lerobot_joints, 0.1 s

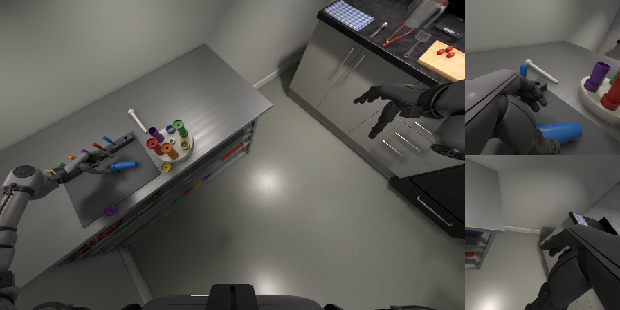R joints -9 120 130 72 -39 61, 486 -386 1226, 0 0 -100, 100 0 0, 96, tips 15 -12 123, 26 105 124, 5 106 125, -16 106 122, -40 102 103. L joints -7 65 72 124 -50 -19, 436 549 942, 11 -70 -71, -99 -17 1, 54, tips 14 -12 125, 24 -81 125, 5 -81 126, -11 -40 66, -27 -38 59. Torso joints 767. Base. Head 0 69. Camera 216 0 1614, 36 0 -93, 0 -100 0
{"right_j1.pos": -9.1, "right_j2.pos": 120.0, "right_j3.pos": 129.6, "right_j4.pos": 72.2, "right_j5.pos": -39.0, "right_j6.pos": 61.1, "right_grip.pos": 100, "right_thumb_x.pos": 15.0, "right_thumb_y.pos": -12.1, "right_thumb_z.pos": 123.1, "right_index_x.pos": 25.9, "right_index_y.pos": 105.4, "right_index_z.pos": 124.4, "right_middle_x.pos": 5.0, "right_middle_y.pos": 106.3, "right_middle_z.pos": 125.3, "right_ring_x.pos": -16.1, "right_ring_y.pos": 106.2, "right_ring_z.pos": 121.7, "right_little_x.pos": -39.7, "right_little_y.pos": 102.0, "right_little_z.pos": 103.2, "left_j1.pos": -6.6, "left_j2.pos": 65.5, "left_j3.pos": 72.3, "left_j4.pos": 124.2, "left_j5.pos": -49.9, "left_j6.pos": -18.6, "left_grip.pos": 56, "left_thumb_x.pos": 14.5, "left_thumb_y.pos": -11.9, "left_thumb_z.pos": 124.7, "left_index_x.pos": 23.6, "left_index_y.pos": -80.9, "left_index_z.pos": 125.3, "left_middle_x.pos": 5.0, "left_middle_y.pos": -80.8, "left_middle_z.pos": 125.7, "left_ring_x.pos": -11.3, "left_ring_y.pos": -40.0, "left_ring_z.pos": 65.9, "left_little_x.pos": -27.1, "left_little_y.pos": -37.6, "left_little_z.pos": 59.3, "t1.pos": 766.8, "forward.pos": 0.0, "left.pos": 0.0, "turn_left.pos": 0.0, "pan.pos": 0.1, "tilt.pos": 68.8}

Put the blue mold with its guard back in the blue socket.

{"right_j1.pos": -9.2, "right_j2.pos": 120.1, "right_j3.pos": 129.6, "right_j4.pos": 72.2, "right_j5.pos": -39.0, "right_j6.pos": 61.2, "right_grip.pos": 100, "right_thumb_x.pos": 15.0, "right_thumb_y.pos": -12.0, "right_thumb_z.pos": 123.1, "right_index_x.pos": 25.9, "right_index_y.pos": 105.4, "right_index_z.pos": 124.4, "right_middle_x.pos": 5.0, "right_middle_y.pos": 106.3, "right_middle_z.pos": 125.3, "right_ring_x.pos": -16.1, "right_ring_y.pos": 106.2, "right_ring_z.pos": 121.8, "right_little_x.pos": -39.7, "right_little_y.pos": 102.0, "right_little_z.pos": 103.2, "left_j1.pos": -5.9, "left_j2.pos": 64.1, "left_j3.pos": 70.6, "left_j4.pos": 125.3, "left_j5.pos": -50.5, "left_j6.pos": -20.1, "left_grip.pos": 57, "left_thumb_x.pos": 14.6, "left_thumb_y.pos": -11.1, "left_thumb_z.pos": 124.7, "left_index_x.pos": 23.5, "left_index_y.pos": -81.1, "left_index_z.pos": 125.3, "left_middle_x.pos": 5.0, "left_middle_y.pos": -80.9, "left_middle_z.pos": 125.6, "left_ring_x.pos": -11.5, "left_ring_y.pos": -40.5, "left_ring_z.pos": 65.7, "left_little_x.pos": -27.4, "left_little_y.pos": -37.8, "left_little_z.pos": 58.8, "t1.pos": 766.9, "forward.pos": 0.0, "left.pos": 0.0, "turn_left.pos": 0.0, "pan.pos": 0.2, "tilt.pos": 68.8}
